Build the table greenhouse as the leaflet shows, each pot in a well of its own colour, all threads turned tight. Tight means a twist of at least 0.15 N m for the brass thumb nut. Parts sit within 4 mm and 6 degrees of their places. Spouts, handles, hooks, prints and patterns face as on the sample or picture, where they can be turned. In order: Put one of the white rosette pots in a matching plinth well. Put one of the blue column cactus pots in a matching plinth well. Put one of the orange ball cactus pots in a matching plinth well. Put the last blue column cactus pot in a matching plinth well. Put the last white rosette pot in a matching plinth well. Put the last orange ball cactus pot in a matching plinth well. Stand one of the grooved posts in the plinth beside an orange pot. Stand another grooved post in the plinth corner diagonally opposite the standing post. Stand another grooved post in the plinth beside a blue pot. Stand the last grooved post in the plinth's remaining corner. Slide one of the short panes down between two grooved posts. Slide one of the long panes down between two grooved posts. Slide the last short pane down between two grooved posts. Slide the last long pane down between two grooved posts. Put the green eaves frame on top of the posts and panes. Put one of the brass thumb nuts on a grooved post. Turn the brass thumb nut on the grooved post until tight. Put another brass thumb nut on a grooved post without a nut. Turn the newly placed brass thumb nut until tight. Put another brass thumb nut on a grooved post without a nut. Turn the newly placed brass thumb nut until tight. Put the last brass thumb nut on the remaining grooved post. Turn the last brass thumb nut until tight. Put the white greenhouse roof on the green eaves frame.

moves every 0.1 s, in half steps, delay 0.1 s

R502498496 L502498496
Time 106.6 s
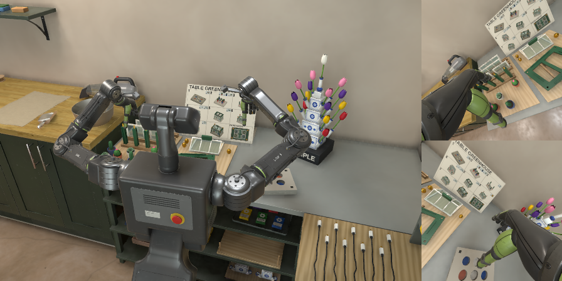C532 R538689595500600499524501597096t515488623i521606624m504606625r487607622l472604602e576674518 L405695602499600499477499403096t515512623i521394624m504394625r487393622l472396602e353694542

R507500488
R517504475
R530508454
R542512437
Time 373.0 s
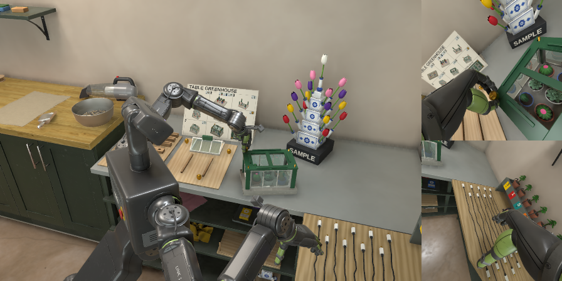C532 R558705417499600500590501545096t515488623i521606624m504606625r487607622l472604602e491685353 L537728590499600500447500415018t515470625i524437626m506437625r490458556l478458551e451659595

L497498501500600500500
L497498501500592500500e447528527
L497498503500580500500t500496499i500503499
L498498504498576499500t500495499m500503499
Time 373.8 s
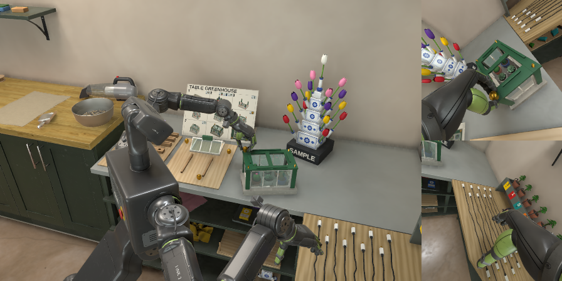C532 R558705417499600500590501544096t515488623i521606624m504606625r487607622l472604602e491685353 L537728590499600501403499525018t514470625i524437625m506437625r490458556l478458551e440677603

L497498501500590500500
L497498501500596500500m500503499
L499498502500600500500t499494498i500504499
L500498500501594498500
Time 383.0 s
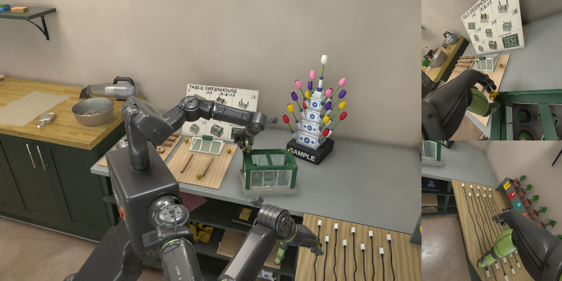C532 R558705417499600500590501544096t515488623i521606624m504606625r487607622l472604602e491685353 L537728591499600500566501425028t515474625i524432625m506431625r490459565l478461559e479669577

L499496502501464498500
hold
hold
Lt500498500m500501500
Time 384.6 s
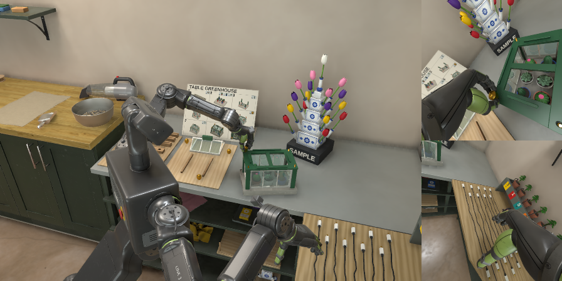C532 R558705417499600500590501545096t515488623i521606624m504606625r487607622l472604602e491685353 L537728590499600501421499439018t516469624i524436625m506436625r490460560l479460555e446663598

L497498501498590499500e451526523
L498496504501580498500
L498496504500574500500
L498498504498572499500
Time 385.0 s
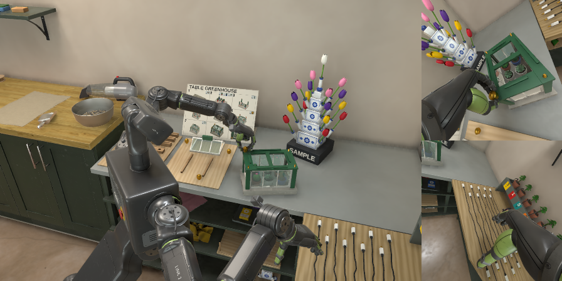C532 R558705417499600500590501544096t515488623i521606624m504606625r487607622l472604602e491685353 L536728590499600501400499495018t516469624i524436625m506436625r490459560l479460554e438669602

L499498502498574499500e505550509
L499498502500574500500e522564505
L499498502500582500500e538570497
L497498503500592500500e563556485
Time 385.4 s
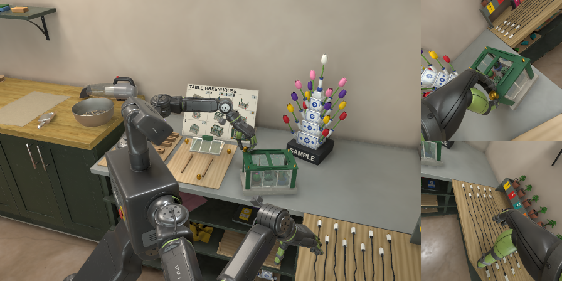C532 R558705417499600500590501545096t515488623i521606624m504606625r487607622l472604602e491685353 L537728590499600500413499549018t516469624i524436625m506436625r490459560l479460554e443681603

L497498501501602498500
L500498500501608498500
L498498499501584498500
L498498499500542500500
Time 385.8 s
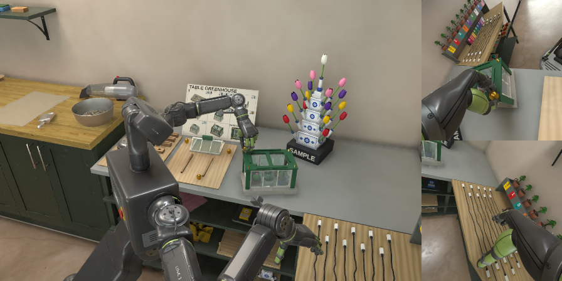C532 R558705417499600500590501544096t515488623i521606624m504606625r487607622l472604602e491685353 L537728591500600499461500592018t516469624i524436625m506436625r490459560l479460554e457686597

hold
L496496500
hold
hold
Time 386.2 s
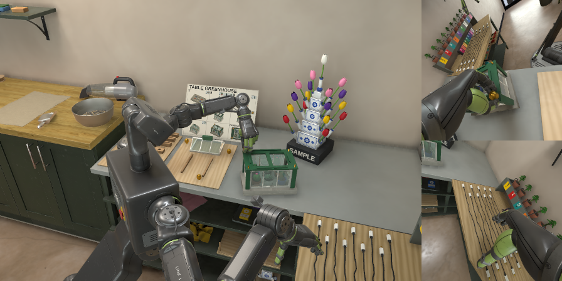C532 R558705417499600500590501545096t515488623i521606624m504606625r487607622l472604602e491685353 L537728590499600500471500596018t516469624i524436625m506436625r490459560l479460554e463686594

L499498502501494498500t499498500i500501500m500501500
L499498502501482498500t500501500i500501500m500501500
L497498501502448501500t500502500i500498500m500498500
L497498501502412501500t500503500i500496500m500496500e410492544
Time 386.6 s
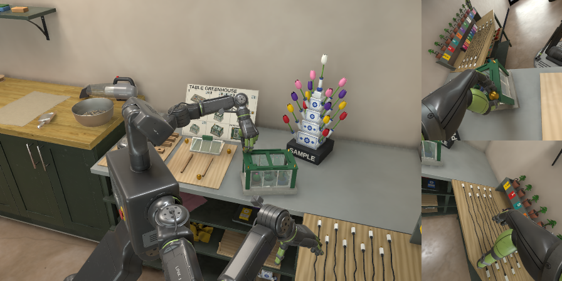C532 R558705417499600500590501544096t515488623i521606624m504606625r487607622l472604602e491685353 L537728590499600501453499588020t515471625i524435625m506436625r490459560l479460554e457686597

L496498500498402499500
L494496499498404499500t500503500i500499500m500498500r500500501l500500501e421478527
L496498498498410499500r500501503l500501503
L499498497499416497500t500502500r500502503l500501504e459470509
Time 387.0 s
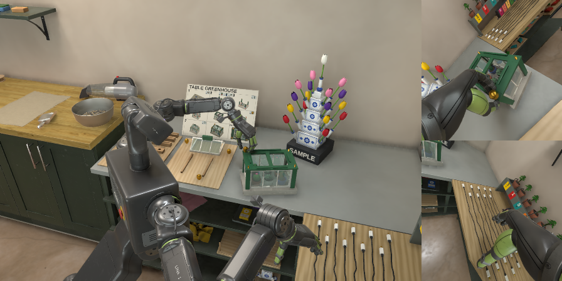C532 R558705417499600500590501544096t515488623i521606624m504606625r487607622l472604602e491685352 L536728590499600501407499537027t515474624i524432625m506432625r490460561l478460555e441682603

L499498497501418498500r500500502
L501496498500416500500i500499500r500500502
L500498500498416499500m500499500r500500502l500500502e509466493
L500500500498416499500r500500502
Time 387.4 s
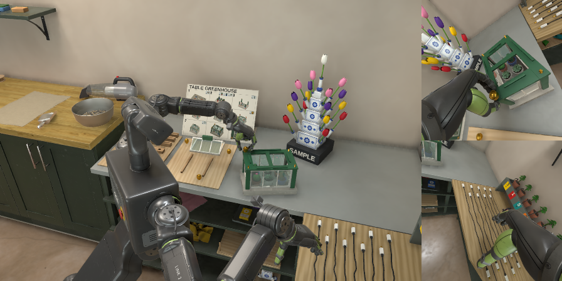C532 R558705417499600500590501544096t515488623i521606624m504606625r487607622l472604602e491685353 L537728590499600500401499485028t515474625i524432625m506432625r490460564l478461558e438677604

L498498499500406500500r500500502
L498498499500398500500e563476475
L500498500500394500500
L499498502500390500500
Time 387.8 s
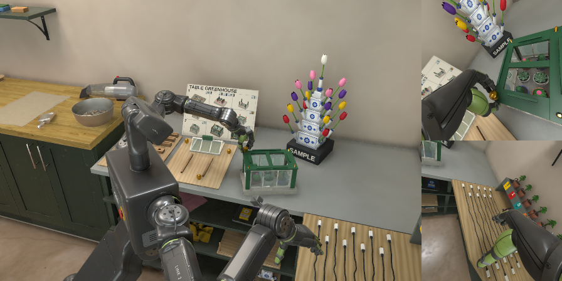C532 R558705417499600500590501545096t515488623i521606624m504606625r487607622l472604602e491685353 L537728590500600500434500425028t515474625i524432625m506431625r490460566l478461559e447671600

L499498502500388500500e591490450
L498500499499390502500
L498500499499390502500e587504439
L498502499497390501500e580490430
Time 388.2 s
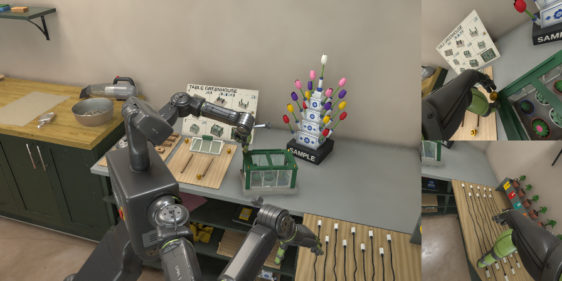C532 R558705417499600500590501545096t515488623i521606624m504606625r487607622l472604602e491685353 L537728590500600501520501402028t515474625i524432625m506431625r490460566l478461559e469670587

L497500501497390501500e575480421
L498494499500402500500
L498494499500442500500
L496502500500480500500
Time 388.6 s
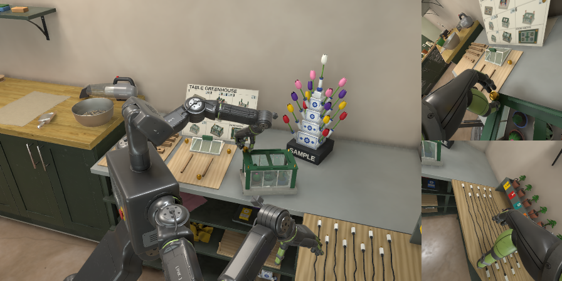C532 R558705417499600500590501544096t515488623i521606624m504606625r487607622l472604602e491685353 L537728590499600500576501435028t515474625i524432625m506431625r490460566l478461559e482670574

hold
hold
L498498504500506500500t500494500i500503501m500505500
L500498504500518500500
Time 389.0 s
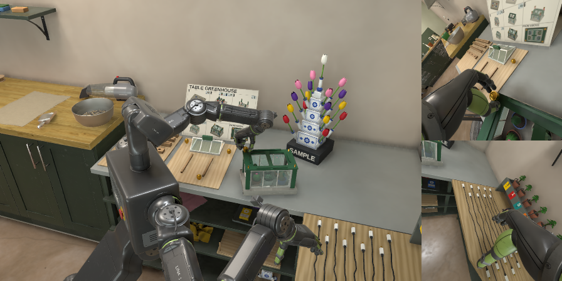C532 R558705417499600500590501545096t515488623i521606624m504606625r487607622l472604602e491685353 L537728590499600500576501435026t515473625i524432625m506432625r490460566l478461559e482670574

L498498504500554500500i500504500m500505500e469474526
L497500501500590500500t500498499i500501499m500500499r500499500
L496498500500606500500t500496498i500502499m500501499r500499498l501500498
L494498499500608500500r500500497e425472555
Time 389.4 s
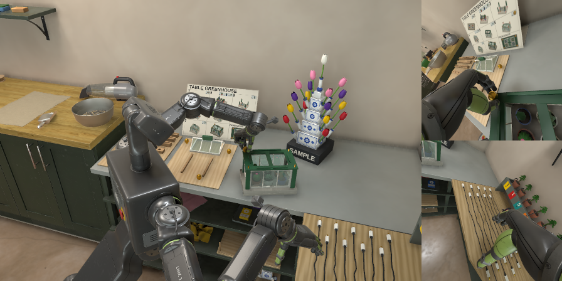C532 R558705417499600500590501545096t515488623i521606624m504606625r487607622l472604602e491685353 L537728591499600500539501408020t516470624i524435625m506435625r490460566l478461559e476665580

L496498500501610498500t499495499i500502500m500503500r500500497l501500497
L496498500500610500500r500500497e414492555
L497496501500610500500r500500497l500500498
L497498501498608499500m500503499l500499498e412514547
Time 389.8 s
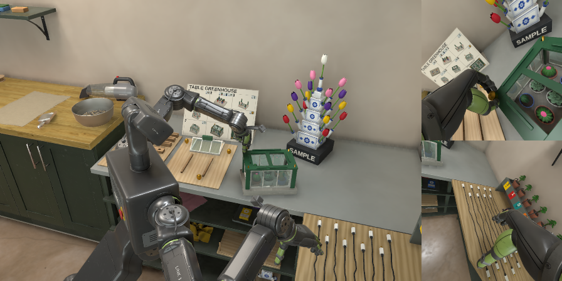C532 R558705417499600500590501544096t515488623i521606624m504606625r487607622l472604602e491685353 L537728590499600501450500413018t516469624i524437625m506436625r491460561l479461556e454662594

L497498501498604499500r499499498
L497496503501596498500i499502500l500499499
L498496504501590498500
L498498504498580499500e470522513
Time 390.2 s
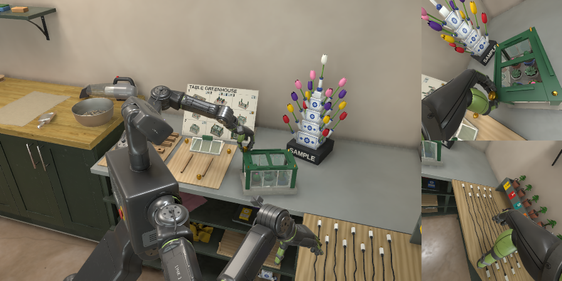C532 R558705417499600500590501545096t515488623i521606624m504606625r487607622l472604602e491685353 L536728590499600501408499462018t516469624i523437625m506436625r490459560l479459554e442666600

L498498504498576499500
L501496503498576499500
L500496504498576499500e512554507
L498496504500576500500e524568504
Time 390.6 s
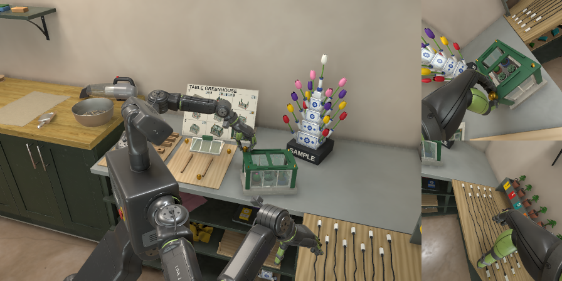C532 R558705417499600500590501544096t515488623i521606624m504606625r487607622l472604602e491685353 L537728590499600500403499524018t516469624i523437625m506436625r490459560l478459554e439675603

L498498504500584500500e544572495
L499498502500594500500t498494499m500503499r500499499l500500499
L499498502501604498500
L500498500501608498500
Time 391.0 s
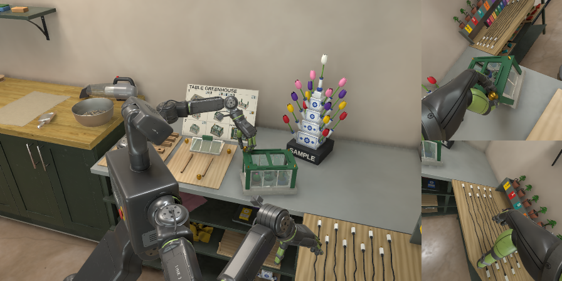C532 R558705417499600500590501544096t515488623i521606624m504606625r487607622l472604602e491685353 L536728591499600500432499574018t516469624i523437625m506436625r490459559l478459554e447685602

L499498497500576500500
L499498497500534500500
hold
hold
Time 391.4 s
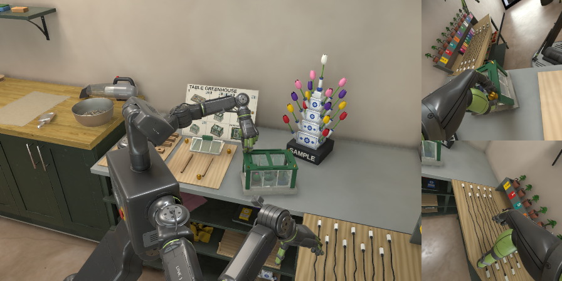C532 R558705417499600500590501545096t515488623i521606624m504606625r487607622l472604602e491685353 L537728591500600499471500596018t515469625i523437625m506436625r490458559l478459553e463686594

L499498502502494501500t499496499
L501498503502482501500t500498500i500501500m500502500
L501498503500448500500t500501500i500499500m500499500
L499498502500416500500t500502500i500497500m500497500e414498544
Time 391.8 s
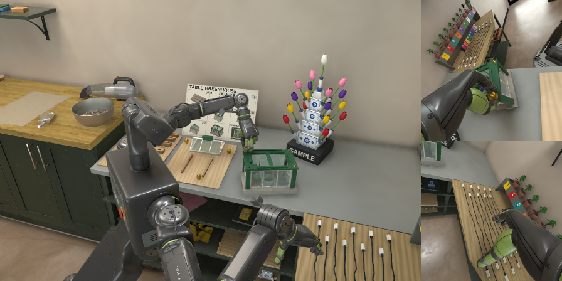C532 R558705417499600500590501544096t515488623i521606624m504606625r487607622l472604602e491685353 L537728591499600501454499589019t515470625i523437626m506435626r490458559l478459553e458687597

L495498502500404500500t500504500i500495500m500495500
L496496500499406497500t500504500e420478529
L498496499499410497500m500499500
L499496497498416499500t500502500r500500502l500501502
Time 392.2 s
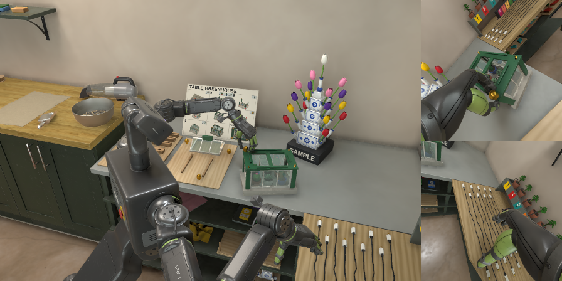C532 R558705417499600500590501544096t515488623i521606624m504606625r487607622l472604602e491685353 L537728591499600501408499539028t514474625i523432626m506431626r490458559l478459553e441683603

L500498496498418499500t501501500l501502503
L499498497500418500500l501502503e494466498
L498498499500418500500r500500502l501501503
L498498499500416500500e522468490
